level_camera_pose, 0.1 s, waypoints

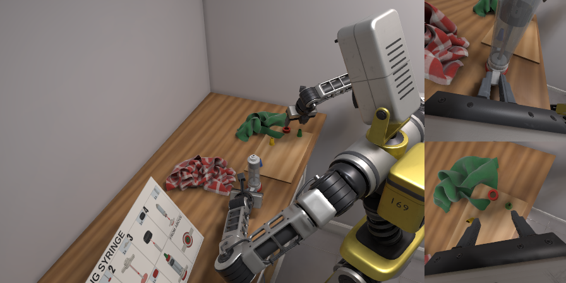R 285 921 1262, -11 88 46, 98 3 18, 68. L 72 1011 958, 24 53 81, 96 0 -29, 17. Base. Camera 1036, -5 62 78, 100 8 0
R571730565489588546598503518068 L518753489524553581596500471017 B500500500

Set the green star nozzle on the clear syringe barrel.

R579738576483583552595500531068 L518753490525553581596500471000
